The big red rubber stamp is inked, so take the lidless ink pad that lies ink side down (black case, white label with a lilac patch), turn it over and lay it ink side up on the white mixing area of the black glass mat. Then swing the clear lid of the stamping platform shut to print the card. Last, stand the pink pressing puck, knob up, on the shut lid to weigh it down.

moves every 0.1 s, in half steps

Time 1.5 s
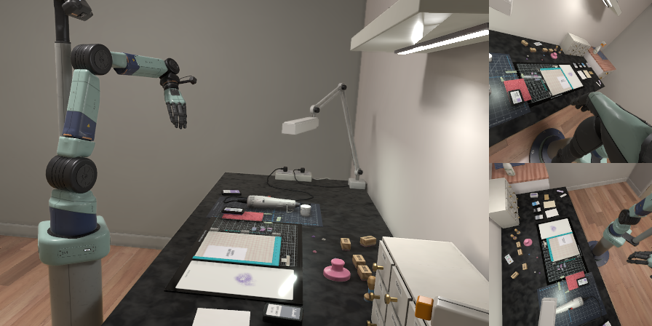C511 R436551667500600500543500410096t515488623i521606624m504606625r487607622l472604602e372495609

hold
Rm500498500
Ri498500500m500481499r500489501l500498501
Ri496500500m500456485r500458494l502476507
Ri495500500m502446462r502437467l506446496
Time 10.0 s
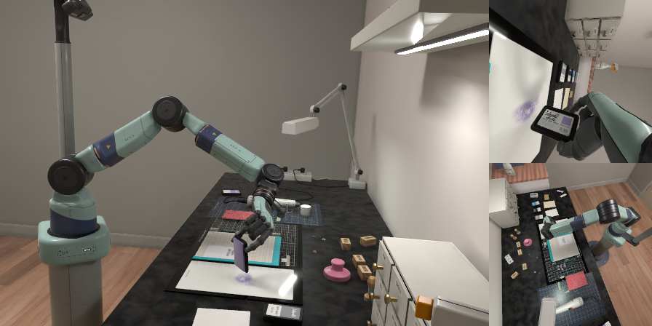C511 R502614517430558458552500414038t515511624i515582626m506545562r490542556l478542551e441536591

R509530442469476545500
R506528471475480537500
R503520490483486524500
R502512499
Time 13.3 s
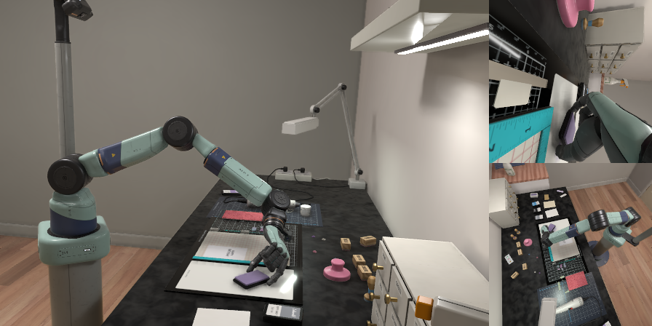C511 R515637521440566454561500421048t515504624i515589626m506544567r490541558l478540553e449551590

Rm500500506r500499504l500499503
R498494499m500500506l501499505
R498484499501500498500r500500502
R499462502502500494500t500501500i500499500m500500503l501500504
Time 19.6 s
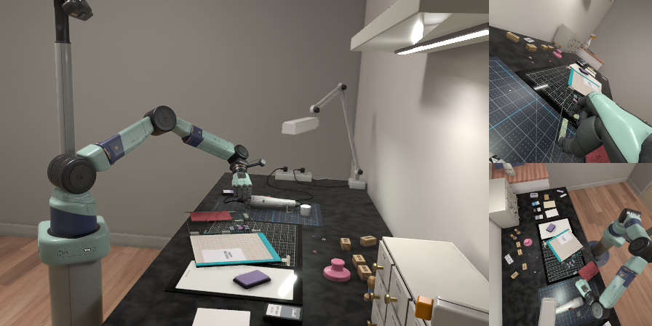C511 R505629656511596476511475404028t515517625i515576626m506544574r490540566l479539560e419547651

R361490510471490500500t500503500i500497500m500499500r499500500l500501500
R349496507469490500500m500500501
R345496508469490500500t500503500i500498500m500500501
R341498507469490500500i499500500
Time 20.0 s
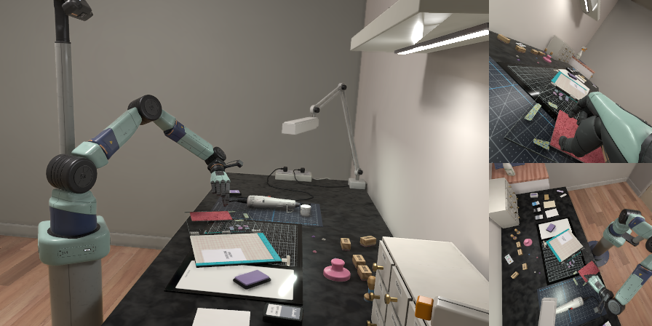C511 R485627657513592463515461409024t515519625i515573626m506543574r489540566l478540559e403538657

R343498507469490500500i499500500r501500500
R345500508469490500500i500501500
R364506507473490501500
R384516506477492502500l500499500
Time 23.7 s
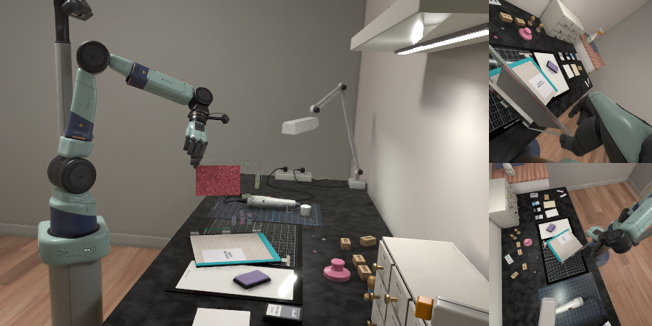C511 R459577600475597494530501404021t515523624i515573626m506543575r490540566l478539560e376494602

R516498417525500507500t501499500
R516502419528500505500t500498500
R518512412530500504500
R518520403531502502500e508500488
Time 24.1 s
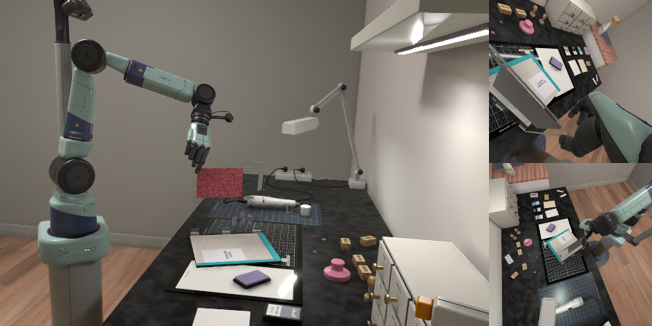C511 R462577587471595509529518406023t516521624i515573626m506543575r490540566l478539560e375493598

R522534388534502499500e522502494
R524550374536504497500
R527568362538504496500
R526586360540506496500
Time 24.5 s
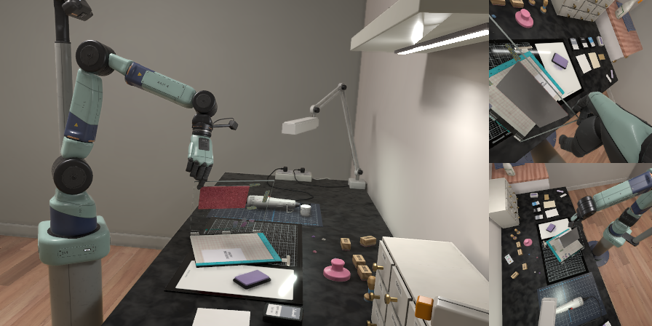C511 R466586568472591529527537411023t516521624i515575626m506543575r490540566l478539559e381494597

R526604366540506496500
R523618376540508496500i500498499
R520626396530508496500
R515626415521508493500i500497500
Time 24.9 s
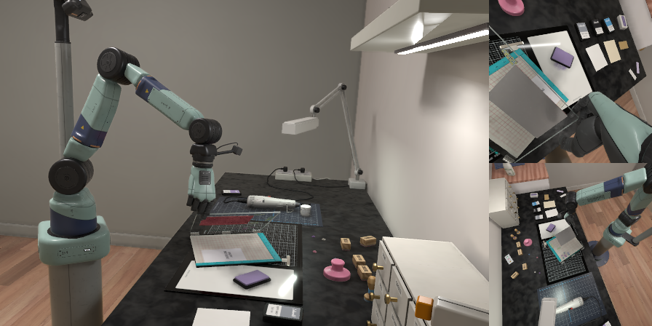C511 R470604549474584548525554419023t516521624i515574625m506543575r490540566l478539559e400500592

R510616441506506491500
R505604458495506488500
R501588473489504489500e539524500
R501574480486504490500
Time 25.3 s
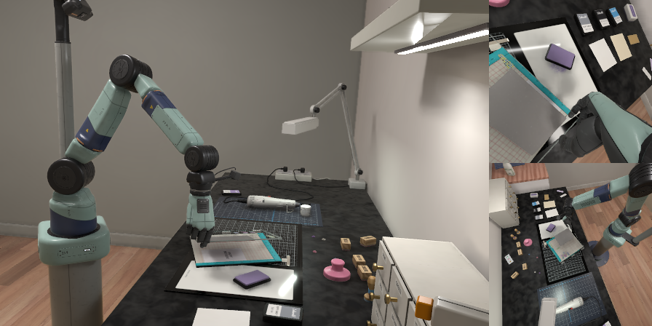C511 R471621542480585548525552418023t516521624i515573626m506543575r490540566l478539559e410505587

R500560485488502491500i499498499
R501548490489502493500
R499536496493502494500
R501528496495502496500
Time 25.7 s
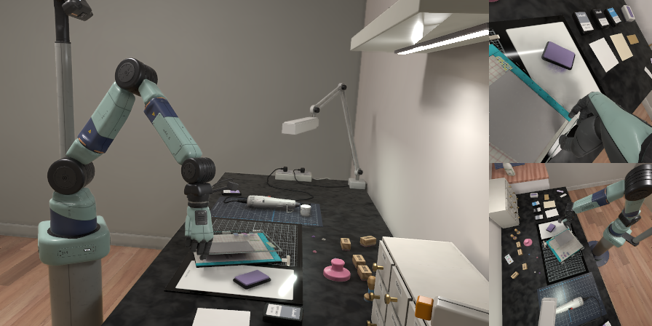C511 R472629540484588544526547416022t516521624i515573625m506543575r490540566l478539559e414508588

R502518494
R503512490
R501506488i500499500
R502504486
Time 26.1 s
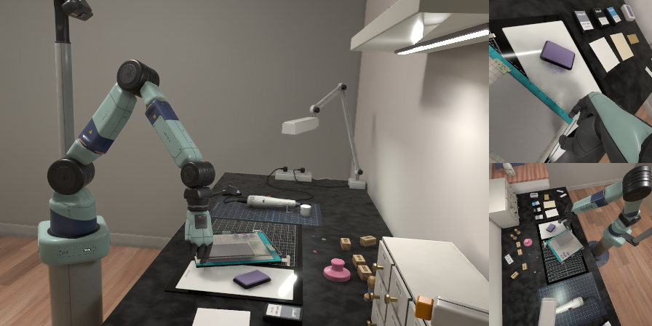C511 R472631539485589543526546415023t516521624i515573625m506543575r490540566l478539559e416509587

R502504486
R504506486
R503506488
R504506486i500500501
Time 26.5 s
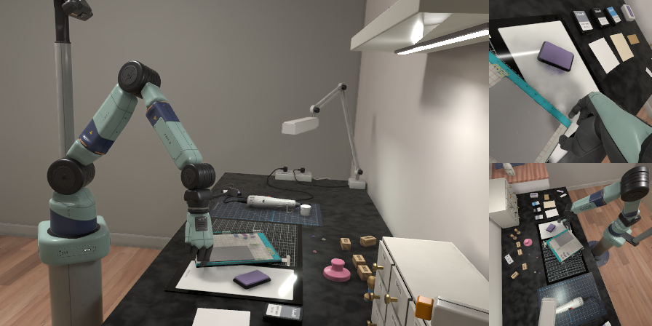C511 R472632537485589543526546415022t516521624i515572625m506543575r490540566l478539559e417510586

R503502482i500501500
R504500478
hold
hold
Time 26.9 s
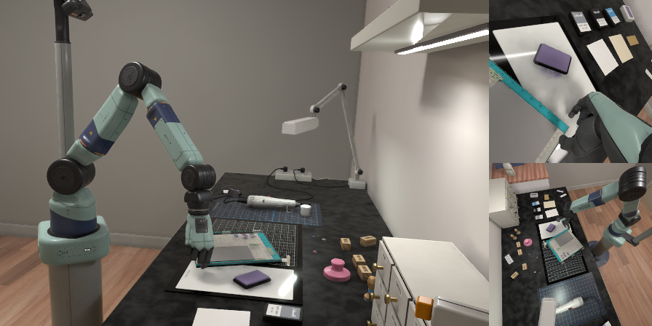C511 R473632534485589543526546415023t516521624i515573625m506543575r490540566l478539559e418510584

R501500498
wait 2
R501488498499498498500t499487500i500512500
R504474495497498495500i500513500
R512446493496494491500
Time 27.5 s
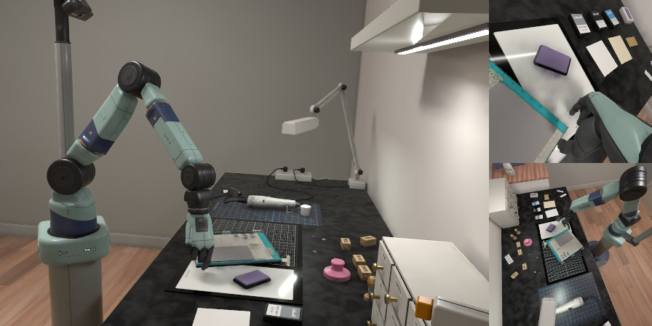C511 R473630534486589543527545415037t515511624i515583625m506543575r490540566l478539559e417510584

R528428489495490486500
R571434490493486481500
R614454494491484479500
R648478499490482477500
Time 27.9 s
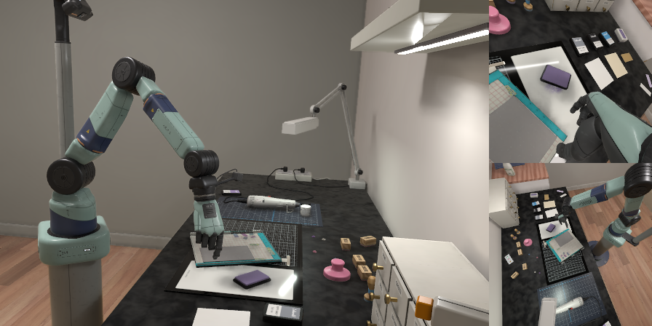C511 R483621532491592539537539415042t515508624i515586625m506543575r490540566l478539559e414507584

R663492501490482475500
R667498502491482473500
R671500503491482473500e570560488
R671502503491482473500
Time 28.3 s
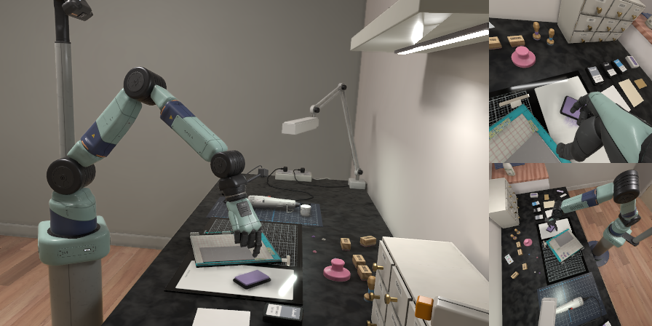C511 R509620532500594533550529418042t515508624i515586625m506543575r490540566l478539559e424515582

R671502503489482472500
R672502501489482472500
R671502503489482472500
R670504500491482473500
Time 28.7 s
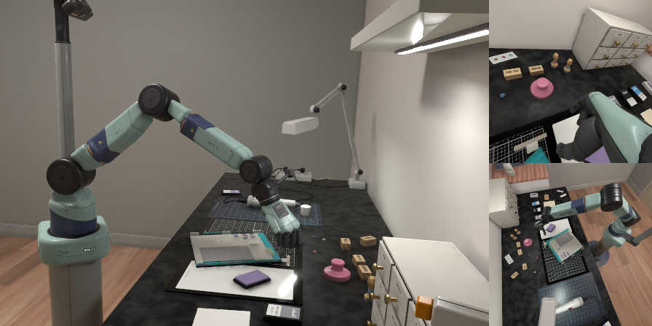C511 R537620532510595528561516423042t515508624i515586625m506543575r490540566l478539559e436528579

R665506501491484473500
R648512499492486477500
R626518503493488479500
R593522500496490484500
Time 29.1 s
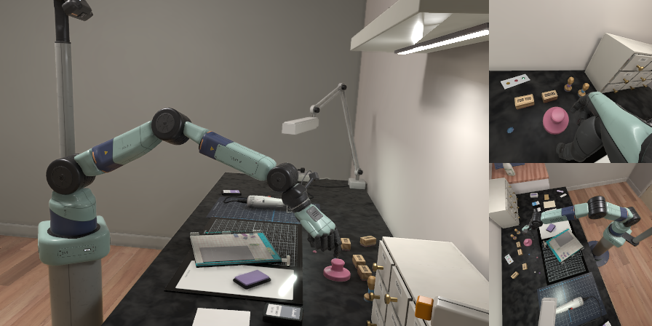C511 R562621532520595525569505428042t515508624i515586625m506543575r490540566l478539559e446546573

R564520501497494489500
R535514499
hold
hold
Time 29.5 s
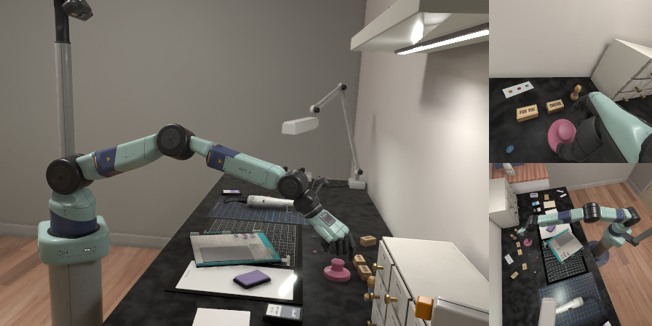C511 R571624532523594524571500430042t515508624i515586625m506543575r490540566l478539559e449555571

hold
hold
hold
R500508500t500506500i500494500
R498518499
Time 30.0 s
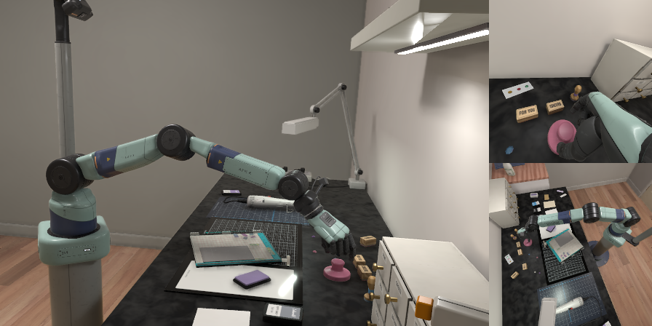C511 R571624532524594524571500430038t515510624i515583625m506543575r490540566l478539559e449555571

R498534499i500494500
R496546499t500504500i500495500
R498546499i500495500
R498538499t500503500i500495500
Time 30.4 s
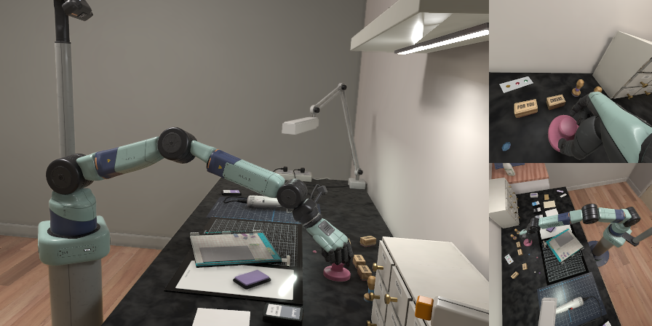C511 R570631532524594524571500430030t514515624i515576625m506543575r490540566l478539559e450557570

Rt500504500i500496500
Rt501504500i500496500
R500504500t501504500i500496500
Rt500504500i500496500
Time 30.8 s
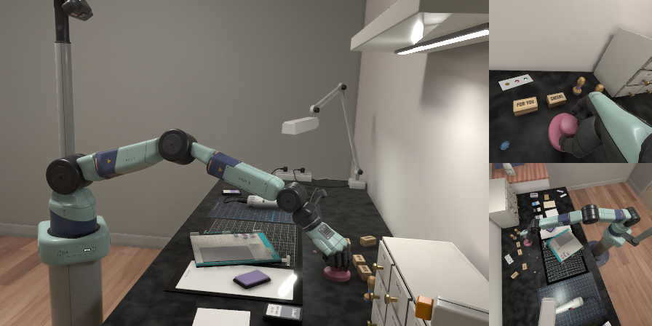C511 R570633532524594524571500430023t515520624i515572625m506543574r490540566l478539559e451558570

Rt500504500i500496500
Rt500504500i500496500
Rt500504500i500496500
Rt500502500i500498500
Rt501509498i501491498m500500498r500500498l501501498
Rt501515496i502485496m500500497r500500497
Rt501516496i502484495m500500497l501501497
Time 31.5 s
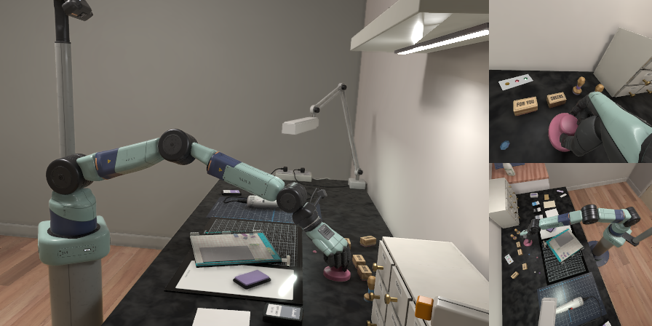C511 R570633532524594524571500430017t515524624i515568625m506543572r490540564l479540558e451559570

Rt501517496i502482495m500500497r500500497
R500494500i502483495m500500497r500500497l500500498
R500482500m500500497l500500498
R498460499m500500497r500500497l500500498
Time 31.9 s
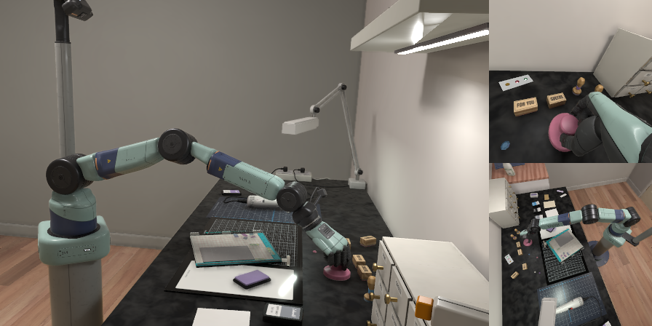C511 R570632532524594524571500430017t515524624i515568625m506543568r491540561l479540555e450558570

R496432501
R473418509m500500497r499501497l500501498
R433424525
R391446541m500500497l500501498
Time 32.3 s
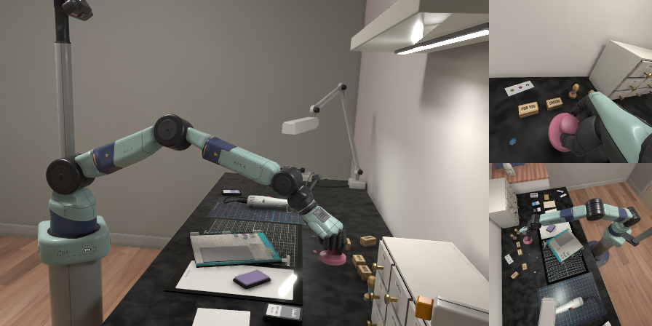C511 R564620534524594524571500430017t515524624i515568625m506544565r490541558l478541553e447548573

R364470552m500501498r500501498
R350488557
R345498560
R345500560m500501499r500502499l500501499
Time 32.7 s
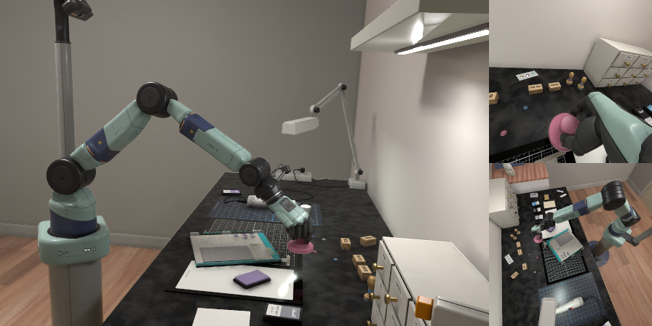C511 R541617543525594524571499430017t515524624i515568625m506544563r490542556l478541551e433524579

R345502560
R345502560
R343502559
R346502558
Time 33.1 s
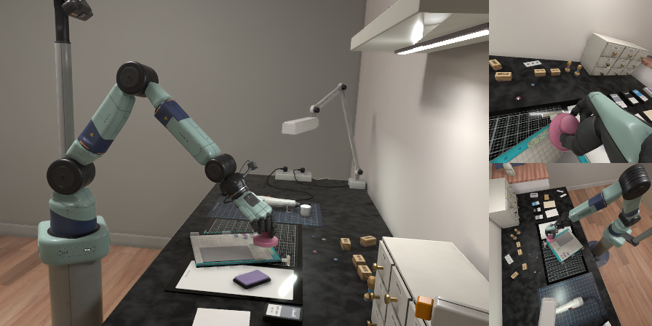C511 R516617552525594524571499430017t515524624i515568625m506545563r490543555l478542551e416509583

R349502559
R366514551
R391530541
R425544525
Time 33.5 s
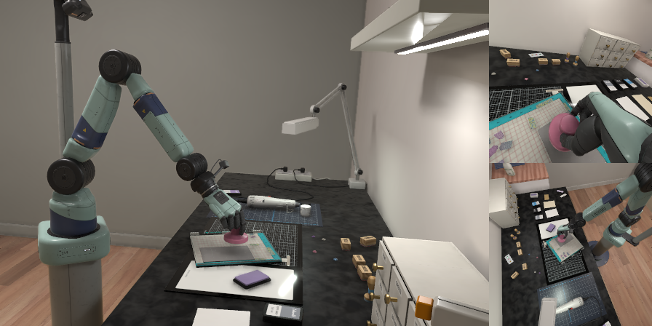C511 R497619560524594524571500430017t515524624i515568625m506545563r490543555l478542551e402501586

R457548515
R479542507
R493536504
R498524499
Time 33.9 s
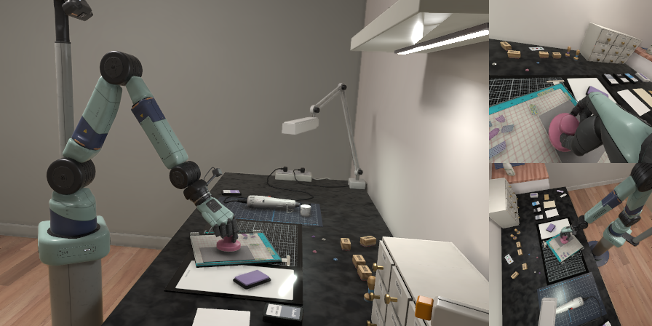C511 R491627562524594524571500430017t515524624i515568625m506545563r490543555l478542551e404502584

R500514500
hold
hold
hold
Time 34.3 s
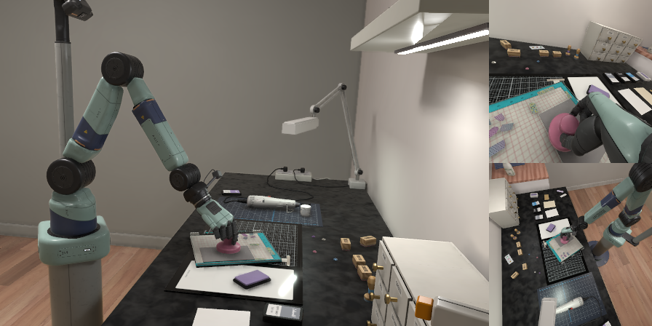C511 R491628561524594524571500430017t515524624i515568625m506545563r490543555l478542551e405502583

R500502500t500513497i502487497
Rt500504499i501496499
Rt500499500i500501500
Rt500497500i500503500
